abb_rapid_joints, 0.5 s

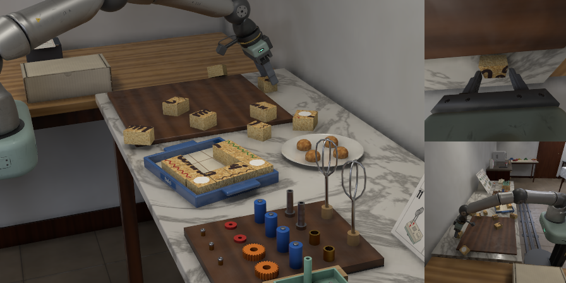R joints -28 71 -32 45 29 46 6, 813 210 837, 41 0 -91, -1 100 0, 62. Torso joints 488. Base. Camera 112 -1574 1441, 26 89 -38, 95 -30 -5
MoveAbsJ [-28.5,70.9,-31.7,45.2,29.2,45.9,6.0], vmax, fine, tool0;
g_MoveTo 62.1;
Set_torso [487.7];
Set_base [0.0,0.0,0.0];

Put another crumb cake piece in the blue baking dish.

MoveAbsJ [-28.5,71.0,-31.7,45.3,29.2,45.6,6.0], vmax, fine, tool0;
g_MoveTo 52.1;
Set_base [0.0,-0.1,0.0];
